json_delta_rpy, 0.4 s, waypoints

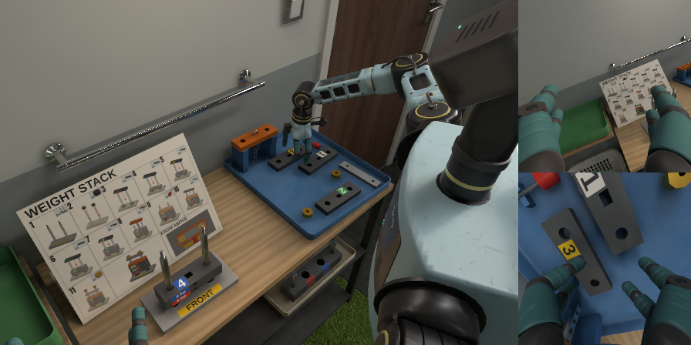R 400 -555 70, 6 -3 -100, -61 79 -6, 66, tips 19 -32 131, 19 50 131, -19 32 131, -19 -50 131. L 443 321 417, 77 -63 -7, -62 -72 -32, 112, tips 19 66 131, 19 -66 131, -19 -66 131, -19 66 131. Base. Camera 190 451 871, 24 -71 -66, -94 -34 3

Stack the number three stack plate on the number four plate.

{"right": {"position": {"x": 25.7, "y": -36.0, "z": -5.1}, "rotation": {"roll": 1.6, "pitch": 3.2, "yaw": -1.8}, "thumb": {"thumb_x": 0.0, "thumb_y": 0.2, "thumb_z": 0.0}, "index": {"index_x": 0.0, "index_y": -0.3, "index_z": 0.0}, "middle": {"middle_x": 0.0, "middle_y": 0.6, "middle_z": 0.0}, "ring": {"ring_x": 0.0, "ring_y": -0.5, "ring_z": 0.2}}, "left": {"position": {"x": 0.8, "y": -0.2, "z": -0.3}, "rotation": {"roll": 0.0, "pitch": 0.0, "yaw": -0.3}}, "base": {"forward": 0.5, "left": -0.7, "turn_left": 0.1}}
